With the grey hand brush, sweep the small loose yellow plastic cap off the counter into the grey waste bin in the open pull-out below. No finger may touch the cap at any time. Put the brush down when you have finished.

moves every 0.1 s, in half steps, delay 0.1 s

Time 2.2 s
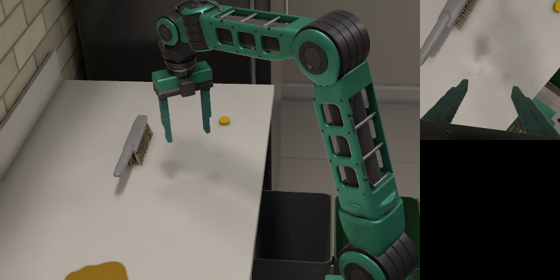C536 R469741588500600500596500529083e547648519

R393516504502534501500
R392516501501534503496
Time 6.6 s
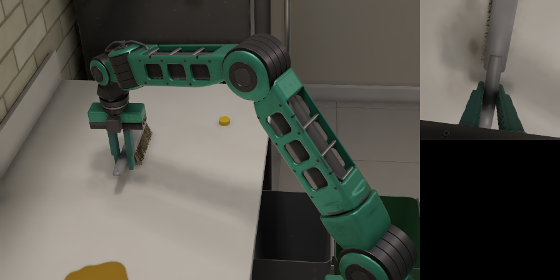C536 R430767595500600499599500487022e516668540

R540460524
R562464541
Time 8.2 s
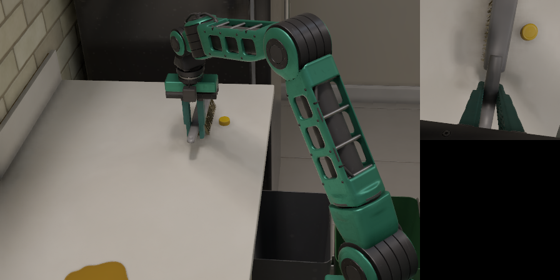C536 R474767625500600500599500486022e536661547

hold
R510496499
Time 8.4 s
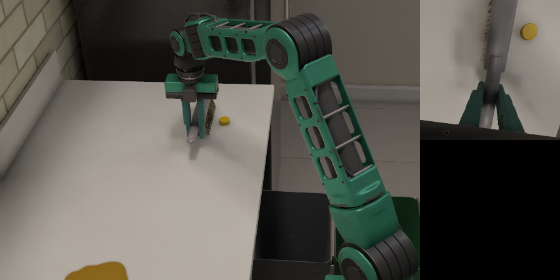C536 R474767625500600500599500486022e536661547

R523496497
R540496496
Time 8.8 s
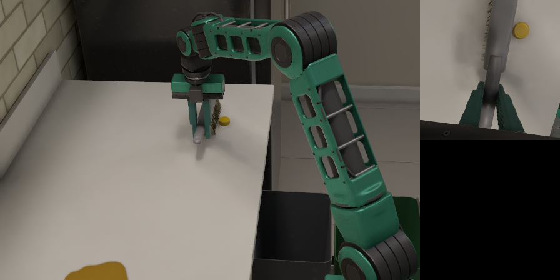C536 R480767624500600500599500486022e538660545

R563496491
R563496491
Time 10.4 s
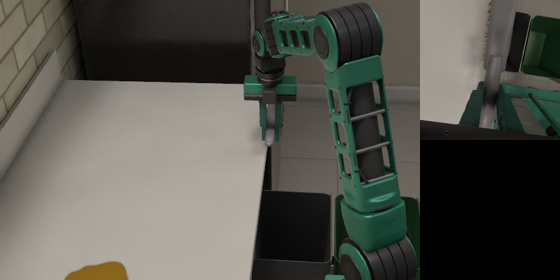C536 R523767618500600500599500486022e556650530

hold
hold
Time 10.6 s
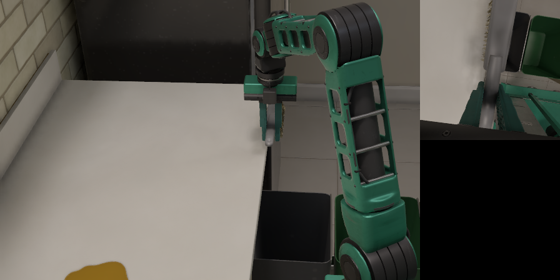C536 R523767618500600500599500486022e556650530

hold
R496488500
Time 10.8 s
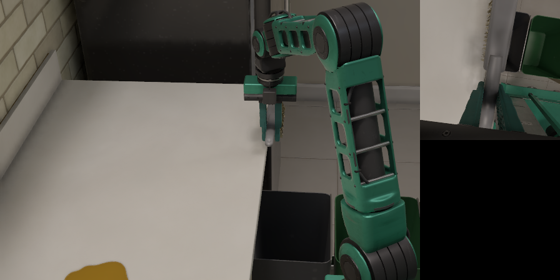C536 R523767618500600500599500486022e556650530

R486478496
R464468490
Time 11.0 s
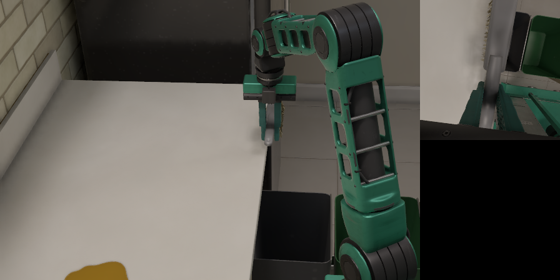C536 R522766618500600500599500486022e556650530

R443466487
R421476481
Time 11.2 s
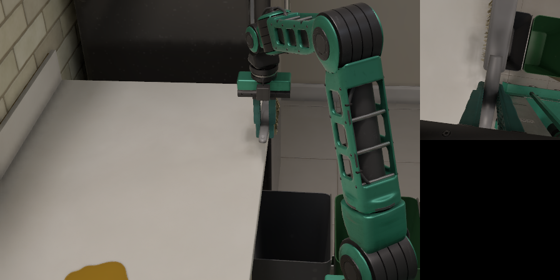C536 R518763616500600500599500486022e556649529

R402488477
R394496474
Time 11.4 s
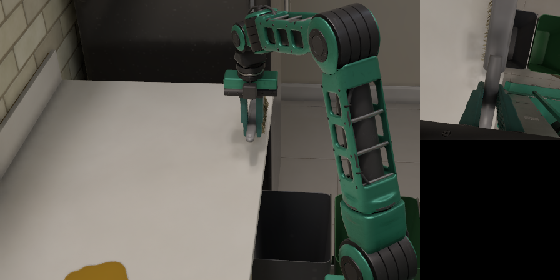C536 R509761614501600500599499486022e554649529

R394498474e456520532
R397498474e453522532
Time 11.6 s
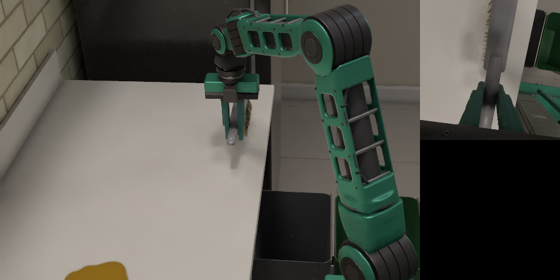C536 R497761611501600500599499486022e551650530

R397498474e444524532
R395498473e436528529
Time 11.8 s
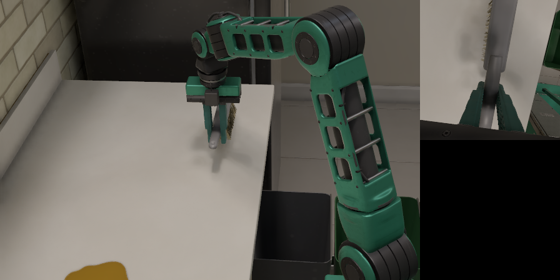C536 R486761609501600500599499486022e548652532

R394498474e430532531
R394498474e426534530
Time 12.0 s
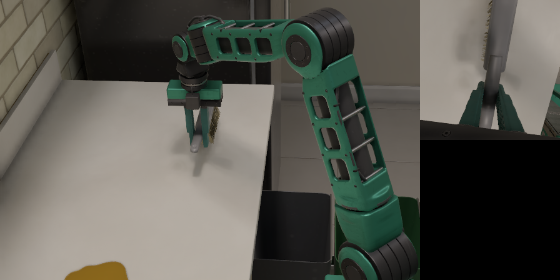C536 R474761606501600500599499486022e544653533

R393500473e421538527
R397500474e416542524
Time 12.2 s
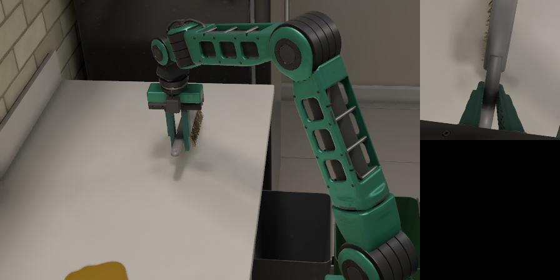C536 R463761603501600500599499486022e538656536

R395498473e412546522
R402498477e410548519
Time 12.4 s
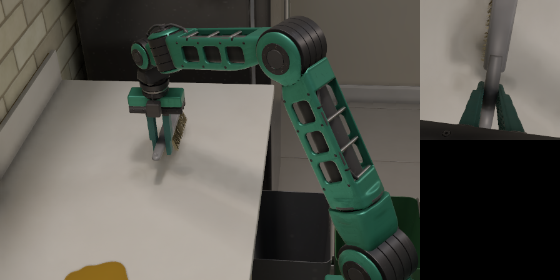C536 R451761600501600500599499486022e532658537

R407502477e410552514
R423514480e417550514
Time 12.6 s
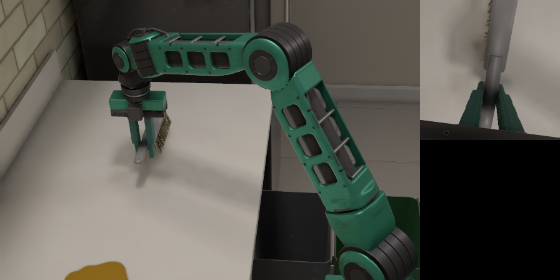C536 R441761597501600500599499486022e525662539

R444524485e430546512
R471524494e449538512
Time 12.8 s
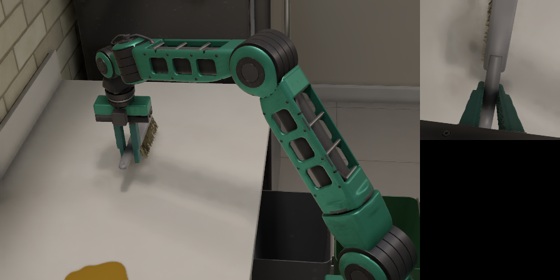C536 R433764595501600500599499486022e519665539

R488518497e462530510
R500508500e470524508
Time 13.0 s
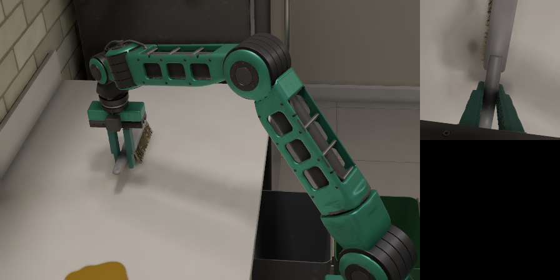C536 R430766595501600500599499486022e516668540

Re472520504
hold
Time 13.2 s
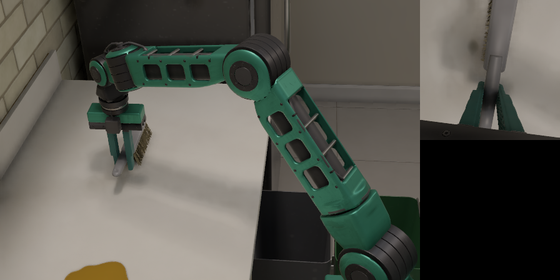C536 R430767595500600500599500486022e516668541

hold
R503498499499500502540
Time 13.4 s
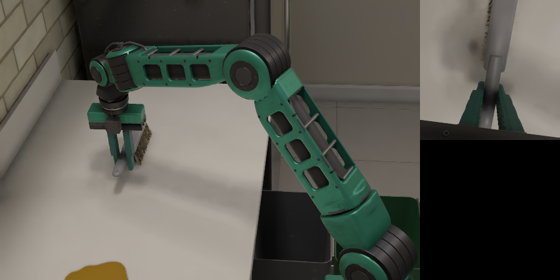C536 R430767595500600500599500486022e516668540

R503498499499500502540
R503498502500500500540
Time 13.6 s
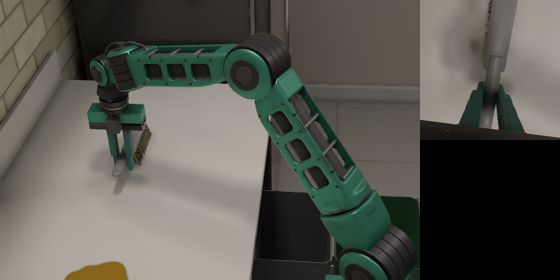C536 R430767595500600500599500486022e516668541

R503498499500500500540
R504500500500500500517
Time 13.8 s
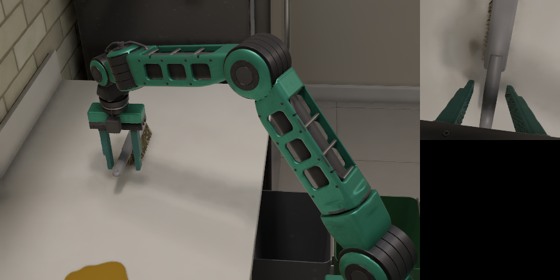C536 R430767595500600500599500486062e516668541

hold
R503496499
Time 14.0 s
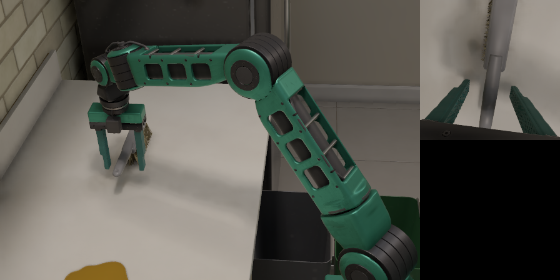C536 R430767595500600500599500486077e516668541

R503486499
R503472499500500500510
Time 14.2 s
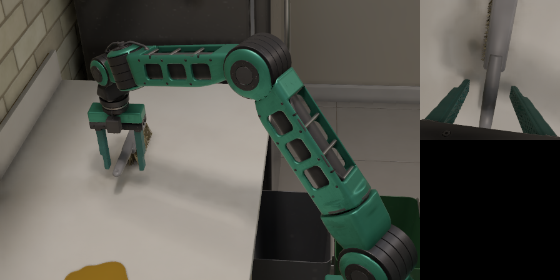C536 R430767595500600500599500486077e516668541

R503446499
R507424497500500500519
